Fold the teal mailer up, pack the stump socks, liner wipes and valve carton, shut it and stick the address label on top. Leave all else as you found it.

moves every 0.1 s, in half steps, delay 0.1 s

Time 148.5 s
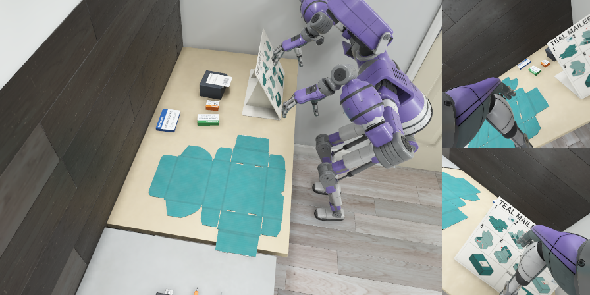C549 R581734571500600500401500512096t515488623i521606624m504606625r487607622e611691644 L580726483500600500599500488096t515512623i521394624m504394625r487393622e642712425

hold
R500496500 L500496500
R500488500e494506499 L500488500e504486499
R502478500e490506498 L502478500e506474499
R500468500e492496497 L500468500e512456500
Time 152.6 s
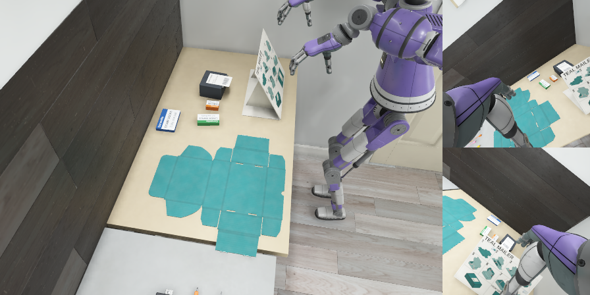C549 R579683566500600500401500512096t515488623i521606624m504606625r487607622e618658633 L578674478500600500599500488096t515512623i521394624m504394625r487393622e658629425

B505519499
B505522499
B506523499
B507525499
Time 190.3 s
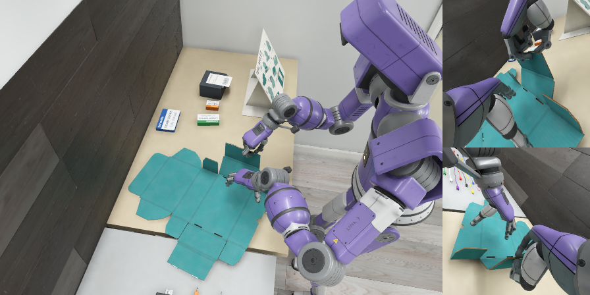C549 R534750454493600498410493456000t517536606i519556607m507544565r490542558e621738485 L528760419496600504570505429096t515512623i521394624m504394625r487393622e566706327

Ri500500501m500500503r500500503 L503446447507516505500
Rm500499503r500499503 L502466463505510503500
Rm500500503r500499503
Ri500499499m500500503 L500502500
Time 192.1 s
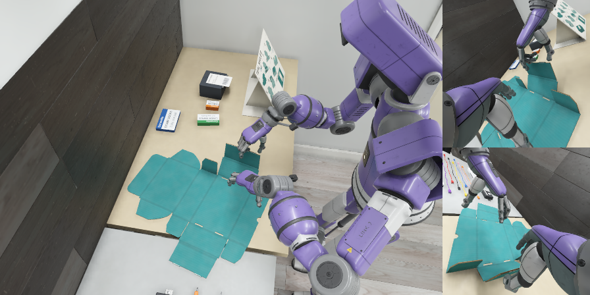C549 R534750454492600496410491458077t517498625i518600625m503579623r488567618e621738485 L528752412494600508564510424096t515512623i521394624m504394625r487393622e568698318

Rt498491499i503505499r500538504
Rt499496499i502502499m500509499r500517498
Rm500503500
hold
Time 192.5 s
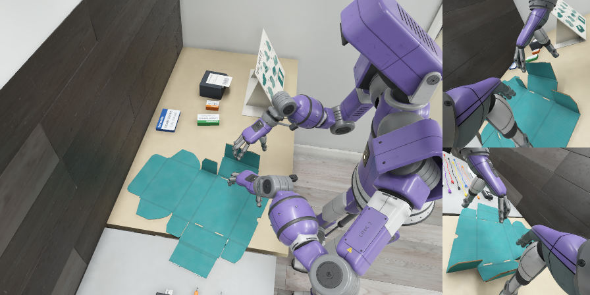C549 R534750454492600496410491458096t515488623i521601626m504606625r488606622e621738485 L528752412494600508564510424096t515512623i521394624m504394625r487393622e568698318

Li499500500m499510500r500504501
Li497500500m500534493r500524499
Li495500500m501554471r501558481
Lm502548457r502558455
Li497500500m502525463r503536450
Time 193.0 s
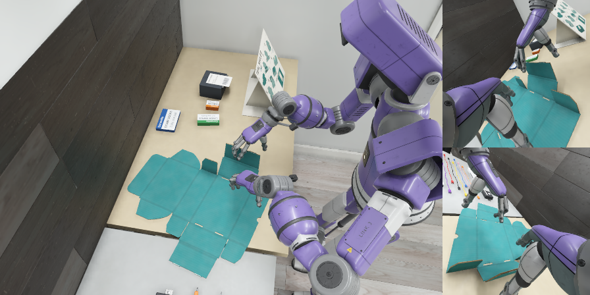C549 R534750454492600496410491458096t515488623i521601626m504606625r487606622e621738485 L528752412494600508564510424078t515512623i517395624m504442606r488440612e568698318

hold
Lm500502493r501501489
Lm500500495r500499495
L500502500i500504501
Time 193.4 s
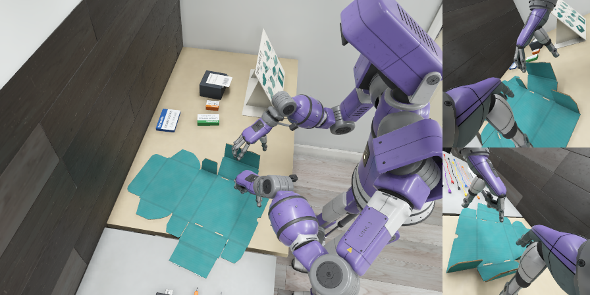C549 R534750454492600496410491458096t515488623i521601626m504606625r487606622e621738485 L528752412494600508564510424071t515512623i515395624m506457578r490461569e568698318

R487494482500508500500 L476510492500506500500t500494501i500510501
R464486454502522498500e451500466 L437524478502512502500t500489501i500515500r500500499
R446482434501530496500e426490472 L411534467505514503500t500488501i500513495
R443482429501532496500e416480482 L404536464505516503500t500489499i500513487
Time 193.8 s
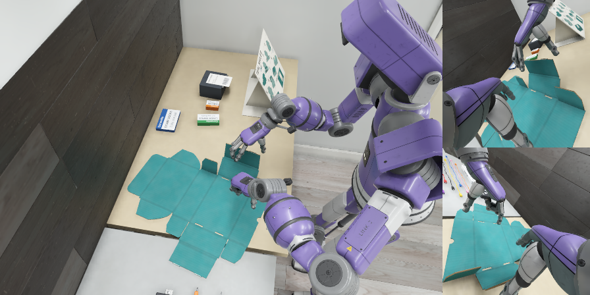C549 R529748448493600497406493468096t515488623i521601626m504606625r487606622e612737480 L519756409494599509559511420056t516504624i515409625m506456575r490460566e566696318

R447504438501532496500e429478488 L402534464505516503500t500489493i501511484
R456540457499530496500e454484492 L404534464505516503500t500487484i500503492
R469568475499532496500e476490502 L402534464505516503500t500490484i500502495
R483582495499532496500e489492516 L405534466505516505500t500495497i500503497m500500499
